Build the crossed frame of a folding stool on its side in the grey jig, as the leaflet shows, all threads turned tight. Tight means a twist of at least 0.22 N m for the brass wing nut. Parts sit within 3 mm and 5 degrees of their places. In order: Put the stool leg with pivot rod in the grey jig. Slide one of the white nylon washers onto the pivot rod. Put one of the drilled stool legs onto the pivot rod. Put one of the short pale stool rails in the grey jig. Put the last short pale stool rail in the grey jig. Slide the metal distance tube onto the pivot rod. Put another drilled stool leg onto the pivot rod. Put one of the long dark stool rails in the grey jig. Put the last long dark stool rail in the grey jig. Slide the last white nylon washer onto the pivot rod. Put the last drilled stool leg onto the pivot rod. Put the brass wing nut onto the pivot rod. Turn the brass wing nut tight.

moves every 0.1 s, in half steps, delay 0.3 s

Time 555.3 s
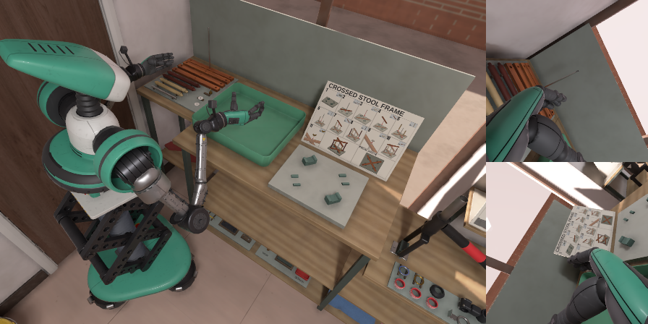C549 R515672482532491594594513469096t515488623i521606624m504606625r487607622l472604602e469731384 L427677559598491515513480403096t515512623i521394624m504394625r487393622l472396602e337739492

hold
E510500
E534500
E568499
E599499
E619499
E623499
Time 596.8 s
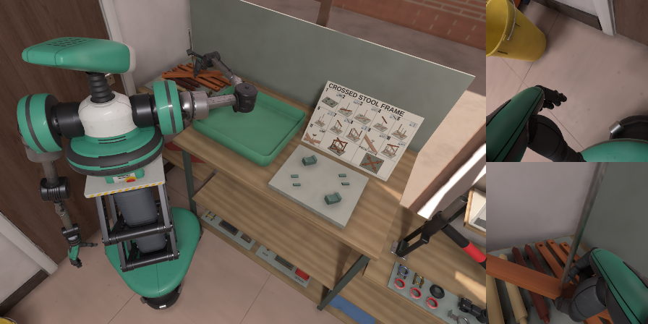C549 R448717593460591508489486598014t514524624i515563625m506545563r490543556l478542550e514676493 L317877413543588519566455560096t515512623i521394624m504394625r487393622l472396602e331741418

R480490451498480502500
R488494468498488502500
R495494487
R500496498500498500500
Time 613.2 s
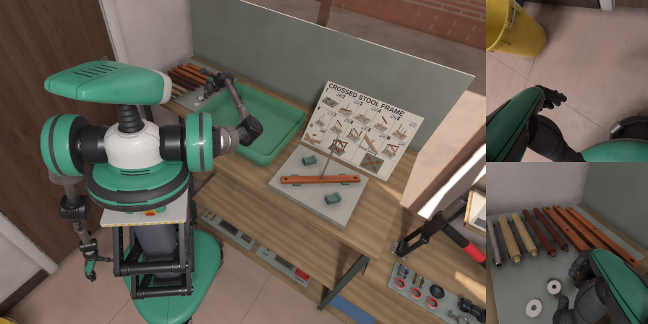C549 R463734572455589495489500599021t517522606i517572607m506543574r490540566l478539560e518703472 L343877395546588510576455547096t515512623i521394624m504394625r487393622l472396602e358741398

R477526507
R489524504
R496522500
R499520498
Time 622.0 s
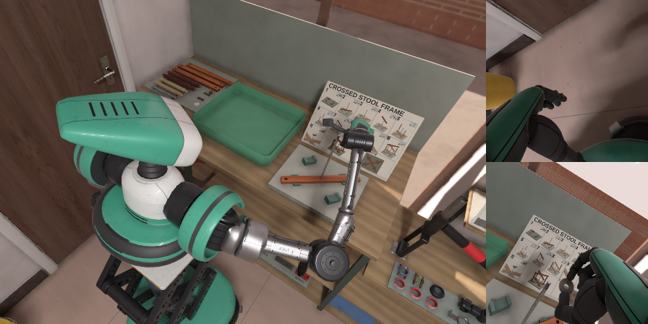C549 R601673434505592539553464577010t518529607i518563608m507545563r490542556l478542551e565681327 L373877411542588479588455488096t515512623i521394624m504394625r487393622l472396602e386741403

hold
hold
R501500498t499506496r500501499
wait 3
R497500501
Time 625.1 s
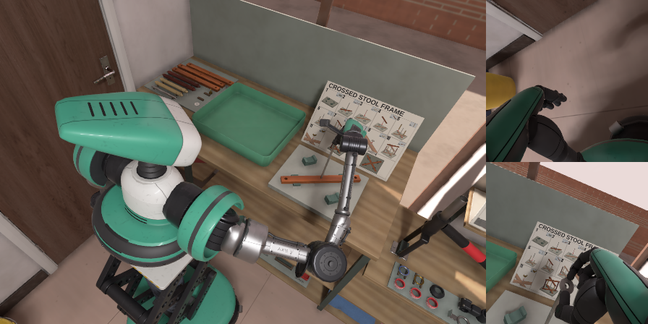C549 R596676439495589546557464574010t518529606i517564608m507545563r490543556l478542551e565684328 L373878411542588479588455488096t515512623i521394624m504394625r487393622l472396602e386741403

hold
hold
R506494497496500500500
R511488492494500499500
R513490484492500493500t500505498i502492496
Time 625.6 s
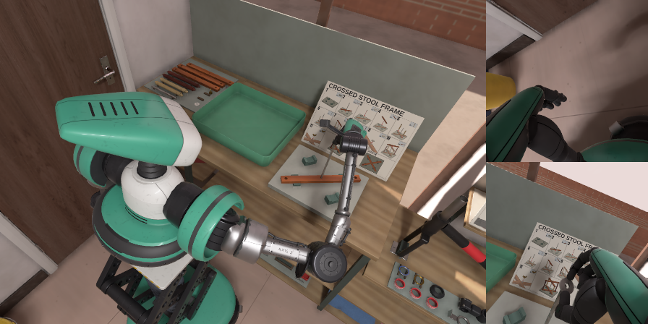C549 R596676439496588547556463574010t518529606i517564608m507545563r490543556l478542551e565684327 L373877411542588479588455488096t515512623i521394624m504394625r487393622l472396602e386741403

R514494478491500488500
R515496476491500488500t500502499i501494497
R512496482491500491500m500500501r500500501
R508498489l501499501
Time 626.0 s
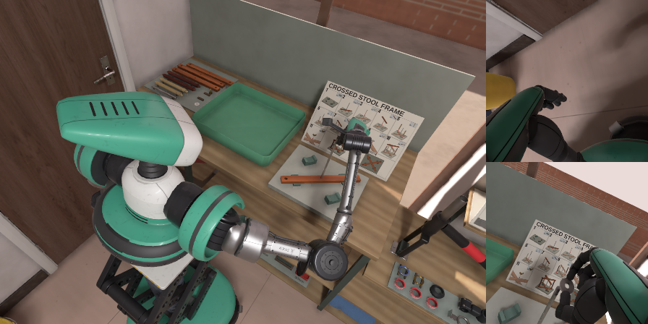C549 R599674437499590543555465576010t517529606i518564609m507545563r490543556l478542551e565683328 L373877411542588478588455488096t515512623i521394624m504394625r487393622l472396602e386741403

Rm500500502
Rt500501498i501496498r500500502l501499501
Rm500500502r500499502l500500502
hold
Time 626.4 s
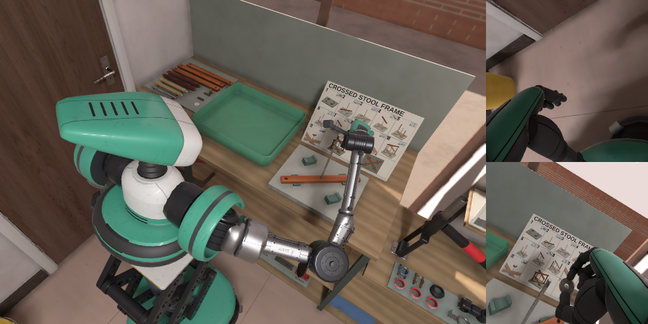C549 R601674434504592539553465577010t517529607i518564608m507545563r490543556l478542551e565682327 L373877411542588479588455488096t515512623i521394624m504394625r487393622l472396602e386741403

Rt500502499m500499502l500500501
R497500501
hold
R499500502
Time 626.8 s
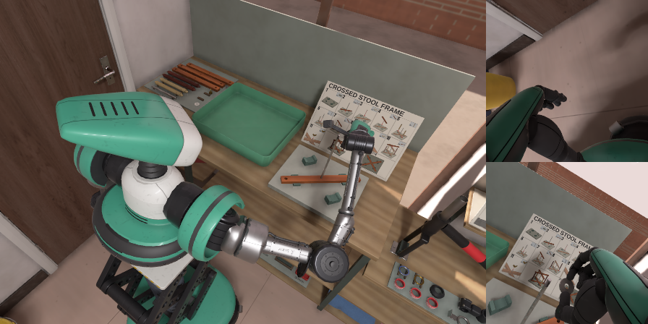C549 R601674433504592539553465577010t517529606i518563608m507545566r490542559l478541553e565682327 L373877411542588479588455488096t515512623i521394624m504394625r487393622l472396602e386741403

hold
hold
hold
R497498501
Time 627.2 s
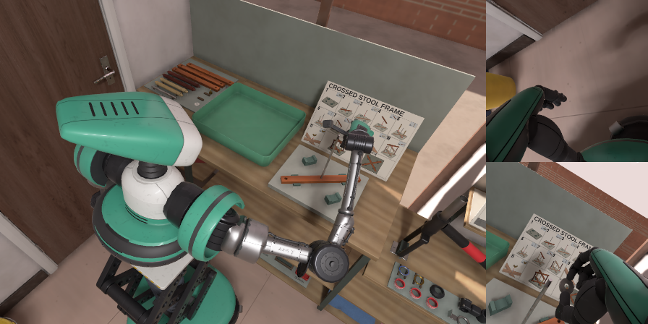C549 R601674434504592539553465577010t517529607i518563608m507544567r490542559l478541553e565682327 L373877411542588479588455488096t515512623i521394624m504394625r487393622l472396602e386741403

R494500503502500501500
R493500505505500503500
R493500505504500505500
R491500504504500505500
R490502506504500505500
R492502507506500506500
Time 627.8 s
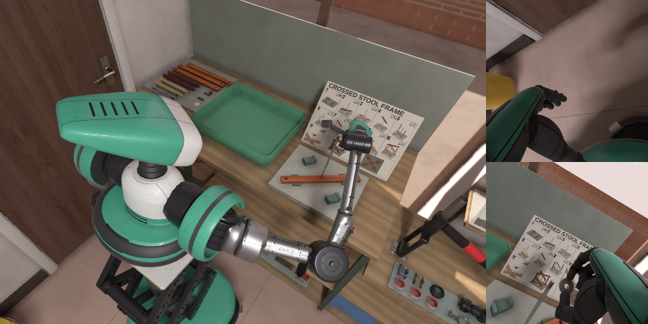C549 R600674434504592539553465577010t517529607i518563608m507544567r490542559l478541553e565682327 L373877411542588479588455488096t515512623i521394624m504394625r487393622l472396602e386741403

R492500507506500506500
R490500506504500505500
R490500506504500505500
R490500506505500503500
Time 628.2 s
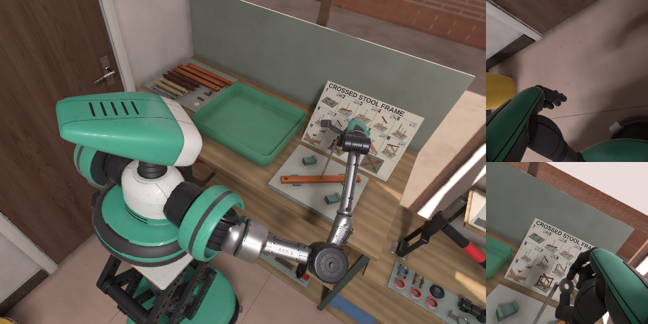C549 R598674436500590543555464576010t517529607i518563608m507544567r490542559l478541553e565683326 L373877411542588479588455488096t515512623i521394624m504394625r487393622l472396602e386741403

R493500505505500503500
R497504505
R502508505
R503510506
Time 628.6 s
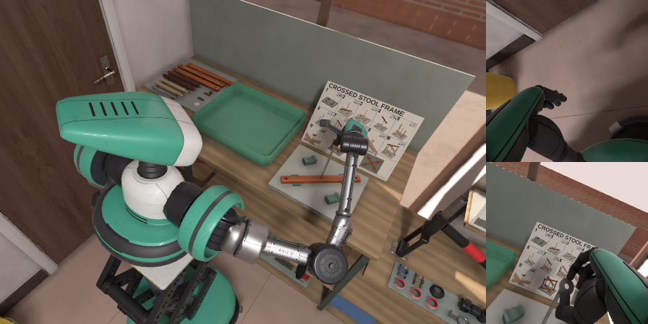C549 R596674437497588546556463574010t517529607i518563608m507544567r490542559l478541553e565683326 L373877411542588479588455488096t515512623i521394624m504394625r487393622l472396602e386741403

R503506504
R503504504
R503502504
R503502504499500502500
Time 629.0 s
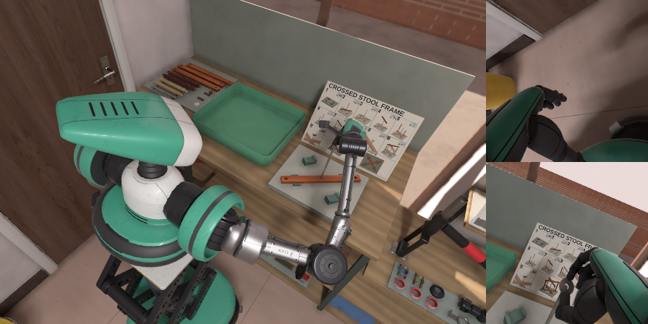C549 R596676439496588548556462574010t517529607i518563608m507544567r490542559l478541553e565684326 L373877411542588479588455488096t515512623i521394624m504394625r487393622l472396602e386741403

R504502502495500504500t501502498i500497499r500500501
R504502500493500505500t501503498
R503502499493500505500t500502498
R503502499492500507500
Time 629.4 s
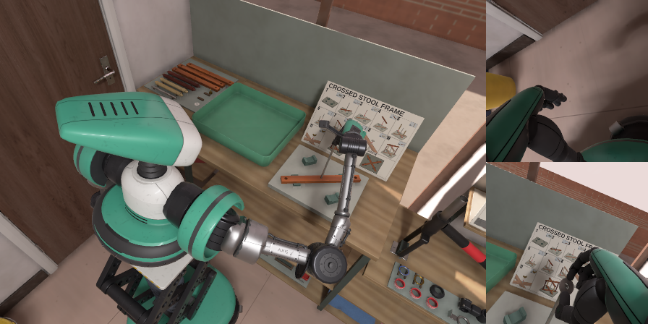C549 R596676439496588547556463574010t517529607i518563608m507544567r490542559l478541553e565684327 L373877411542588479588455488096t515512623i521394624m504394625r487393622l472396602e386741403

R502504501488500509500
R501506503483500514500t499503498r500500499
R501510503480500516500i501496499m500501499
R499510502480500516500
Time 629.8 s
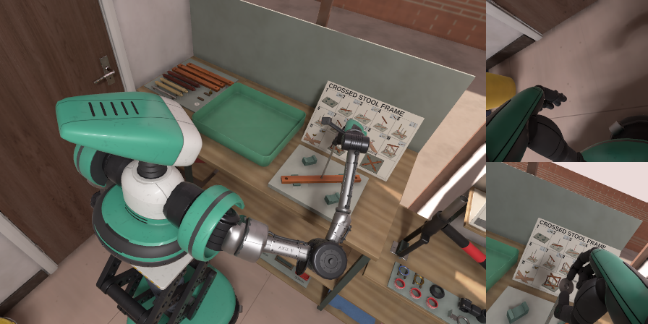C549 R596677439493590543558468575010t518529607i518564608m507544567r490542559l478541553e565684330 L373877411542588479588455488096t515512623i521394624m504394625r487393622l472396602e386741403

R499510502481500515500t500502499
R499508502484500512500i500496499
R499508502492500507500m500500501
R500510500496500503500r500500501
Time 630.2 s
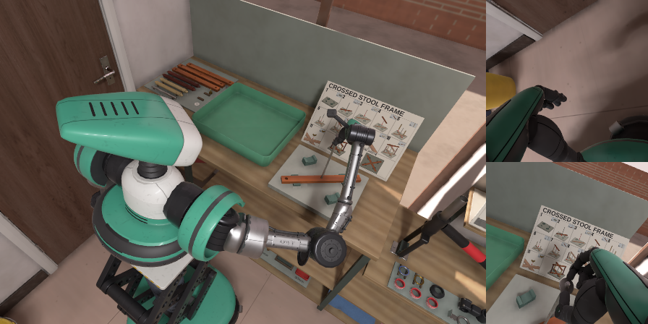C549 R596678439483593532560484578010t518529606i518564608m507544566r490542559l478541553e567683338 L373877411542588479588455488096t515512623i521394624m504394625r487393622l472396602e386741403

R500506500497500501500
hold
hold
R500516500503500506500
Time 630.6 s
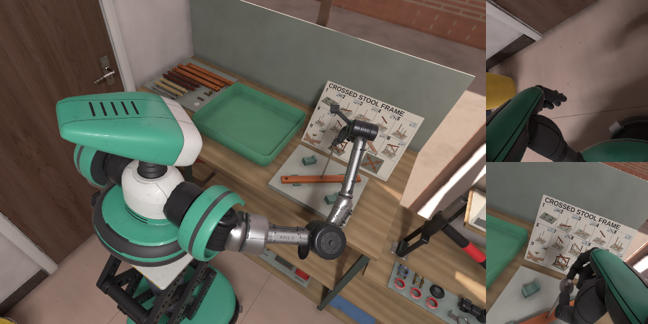C549 R596681439477594523561496579010t518529607i518564608m506545567r490542559l478541553e567683342 L373877411542588478588455488096t515512623i521394624m504394625r487393622l472396602e386741403

R501534498508500511500
R502554496508502511500
R502566496505502507500
R501576498503500504500
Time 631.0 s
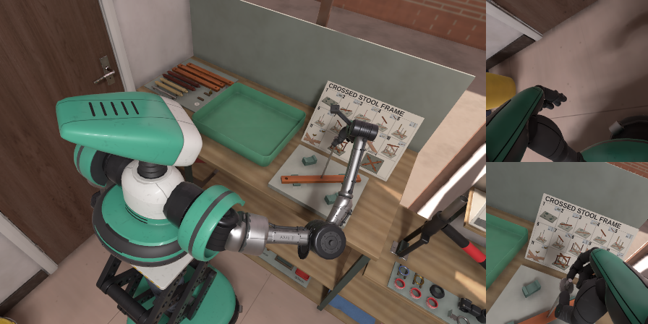C549 R596682439475594523561497579010t518529607i518564608m506545567r490542560l478541553e567683342 L373877411542588479588455488096t515512623i521394624m504394625r487393622l472396602e386741403

R502580501e493518471
R502580501
R501580498
R501580498
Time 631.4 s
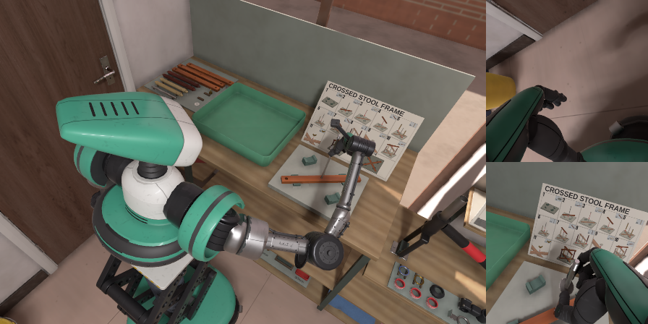C549 R596696438470591527562498579010t518529607i518564609m506545567r490542560l478541553e565689336 L373877411542588479588455488096t515512623i521394624m504394625r487393622l472396602e386741403

R503582499
R503582499
R502580501
R500574500
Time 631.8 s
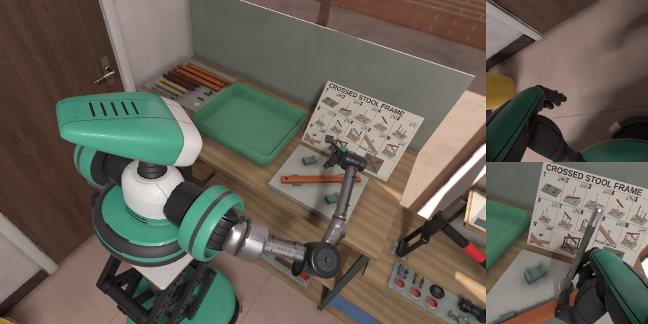C549 R596711438469591527561498579010t518529607i518563608m506545567r490542560l478541553e564692331 L373877411542588478588455488096t515512623i521394624m504394625r487393622l472396602e386741403

R501566498
R501550498
R502534501
R500518500
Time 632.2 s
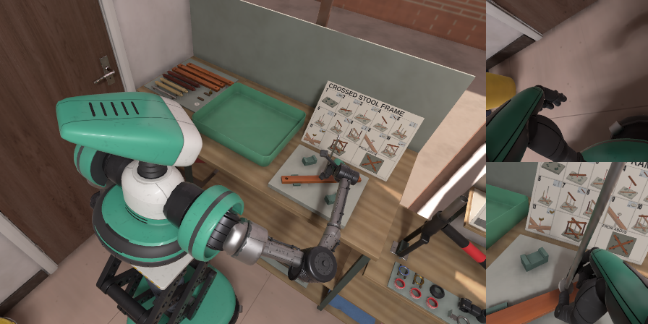C549 R596730438469591527561498579010t518529607i518563608m506545567r490542560l478541553e562697330 L373877411542588479588455488096t515512623i521394624m504394625r487393622l472396602e386741403

Rt499503498i501496498
Rt498503498m500500499r499500499
Ri501494497l500500499
R502500501500500500500t498504498m500500497r500501498
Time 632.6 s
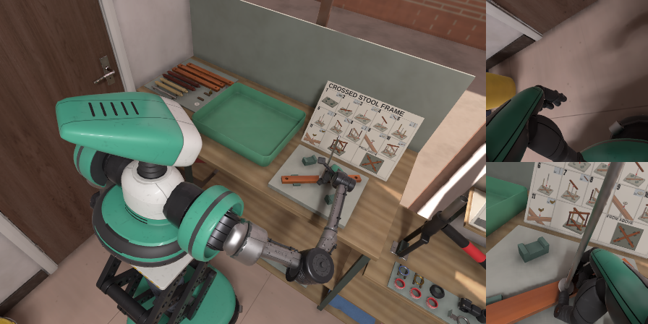C549 R596737438469591527561497579010t519529607i517564609m506545567r490542560l478541553e561699330 L373877411542588479588455488096t515512623i521394624m504394625r487393622l472396602e386741403

Rr500501498l500501498
Rr500501498
Ri501494498m500500499r500501498
R500500500
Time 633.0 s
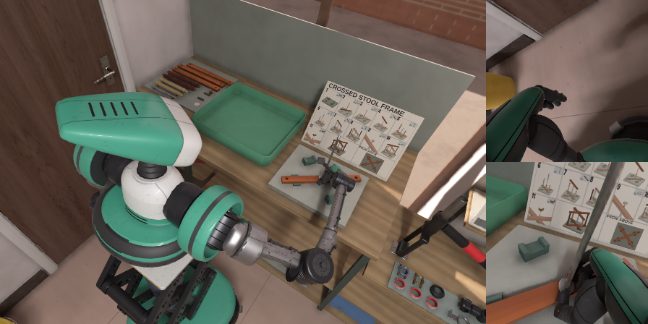C549 R596737438469591527561497579010t519529606i518564608m507545566r490542559l478541553e561699329 L373877411542588479588455488096t515512623i521394624m504394625r487393622l472396602e386741403

hold
hold
hold
R500500500
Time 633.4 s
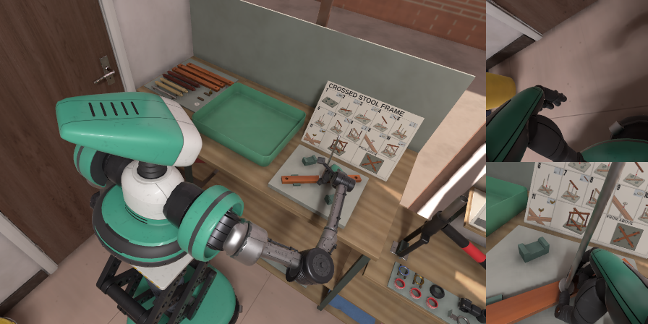C549 R596737438469591527561497579010t518529607i518564608m507545563r490543556l478542551e561699329 L373877411542588479588455488096t515512623i521394624m504394625r487393622l472396602e386741403

hold
hold
hold
hold
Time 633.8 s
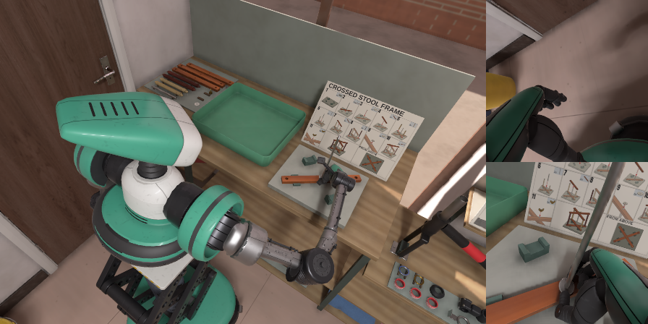C549 R596736438469591527561497579010t517529607i518564608m507545563r490543556l478542551e561699329 L373877411542588479588455488096t515512623i521394624m504394625r487393622l472396602e386741403

Rt500502499i501496499
Rt500501500i500499500
Rt500499500i500501500
Rt500498500i500502500
Rt500497500i500502499
Rt499496501i499503500
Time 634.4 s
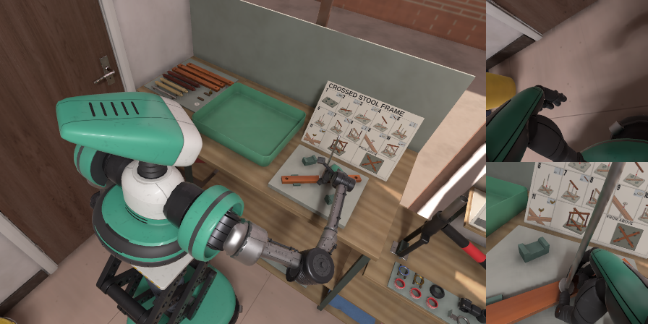C549 R596736438469591527561497579011t518529607i518564608m507545563r490543556l478542551e561699329 L373877411542588479588455488096t515512623i521394624m504394625r487393622l472396602e386741403

Rt499493501i499506500m500499504r500499502l500499501
Rt499493501i499505500m500499507r500500504l501498505
Rt499493500m500499507r500499504l500499504
Rt499497499m500500506r500497505l501498504
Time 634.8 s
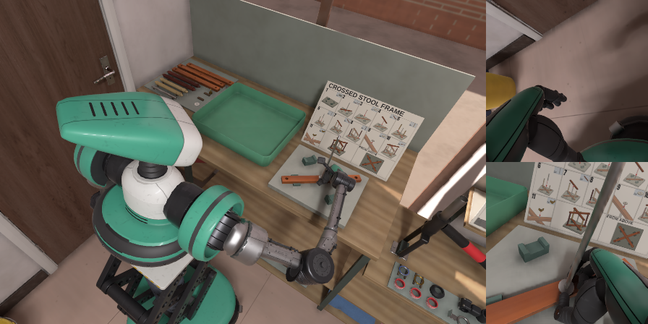C549 R596737438469591527561497579014t518526607i517567608m507545563r490543556l478542551e561699329 L373877411542588479588455488096t515512623i521394624m504394625r487393622l472396602e386741403

R505492496t500502499m500500504r500497504l501498503
R516478484r500499504l501499504
R526460473m500500502r500501503
R532448470r500500502
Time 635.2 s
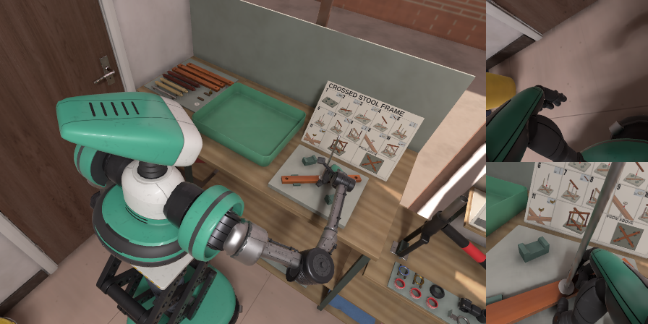C549 R596737438469591527561497579024t516519607i517571608m507543571r490542561l478540555e561699329 L373877411542588479588455488096t515512623i521394624m504394625r487393622l472396602e386741403

R540436469501504498500
R547420473503510495500r500500501
R547406480507518488500
R542394494510530478500
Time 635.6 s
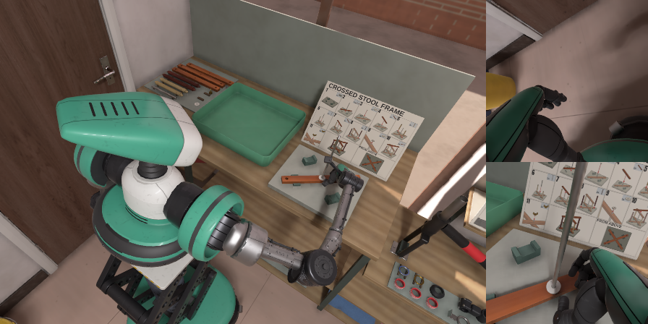C549 R601730434469591527561497579021t517522606i517572608m507543574r490541565l479539559e561696327 L373877411542588479588455488096t515512623i521394624m504394625r487393622l472396602e386741403

R537392507512540470500
R534392512514544466500
R533394516514544466500
R533396518514544466500
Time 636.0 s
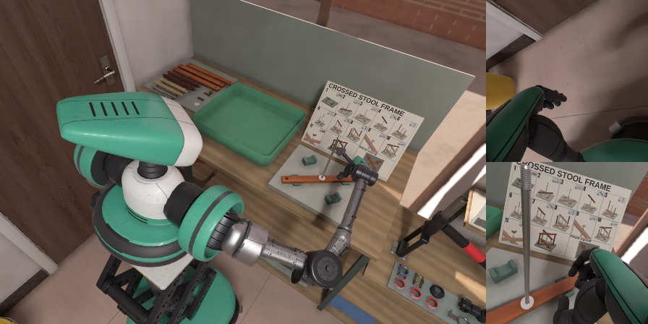C549 R611711430482592535571488569020t517522606i517572608m507543574r490540566l479539559e563690324 L373877411542588479588455488096t515512623i521394624m504394625r487393622l472396602e386741403

R533398518514542466500
R532404517513540468500
R527414517512538470500
R524430515509532475500
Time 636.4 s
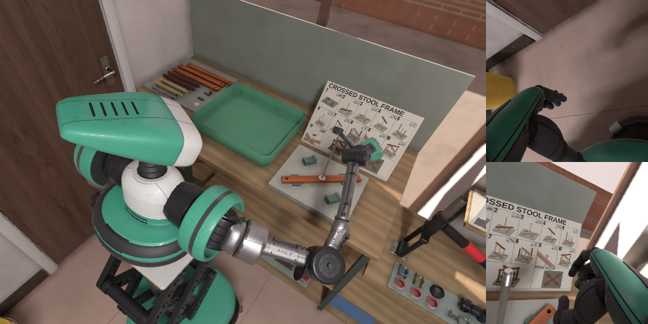C549 R620687433518588544583462541020t517522606i517572608m507543574r490540566l479539559e564687328 L373877411542588479588455488096t515512623i521394624m504394625r487393622l472396602e386741403

R518442512507526479500
R515456510507520483500
R510470508504514489500
hold
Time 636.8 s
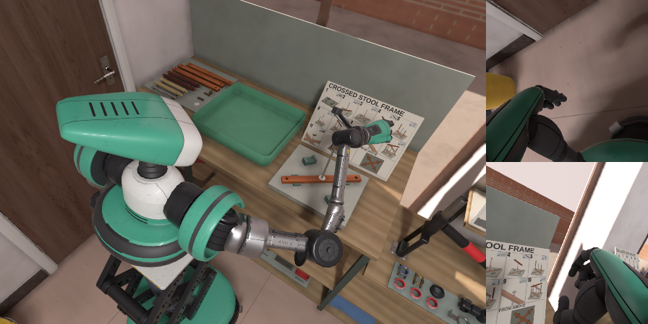C549 R628668437547577543580442515020t517522606i517572608m507543574r490540566l479539559e566688340 L373877411542588478588455488096t515512623i521394624m504394625r487393622l472396602e386741403

R502498501501502498500
hold
hold
hold
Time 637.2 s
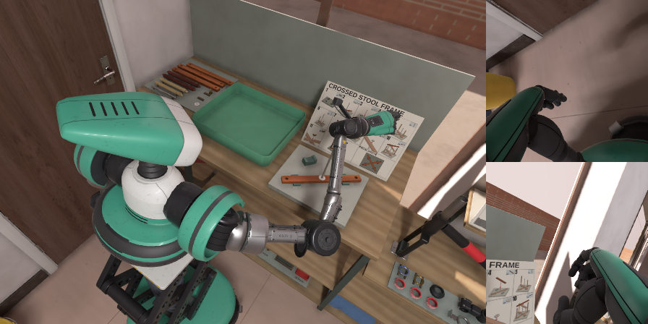C549 R630661438558571540576436504020t517522606i517572608m507543574r490540566l479539559e566688347 L373877411542588478588455488096t515512623i521394624m504394625r487393622l472396602e386741403

hold
Rt500499503i500503504m499500503
Rt501491512i501513513m499502519
Rt502478517i502525516m498522540
Rt498470513i504528511m500547546
Rt498476506i506520504m501559531
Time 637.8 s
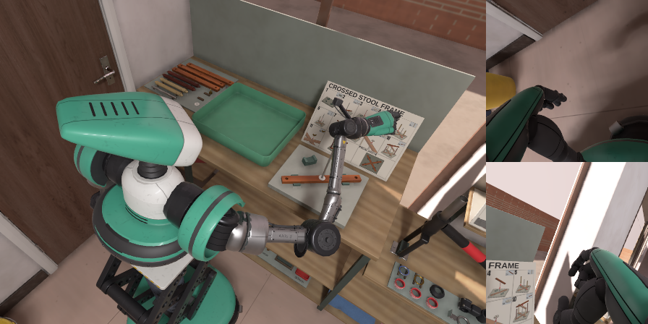C549 R630661438558571540576435504022t517521608i516574611m506543576r490540566l479539559e566688347 L373877411542588479588455488096t515512623i521394624m504394625r487393622l472396602e386741403

Ri505508500m502542512
Rt499495499i503502499m501522500
hold
hold
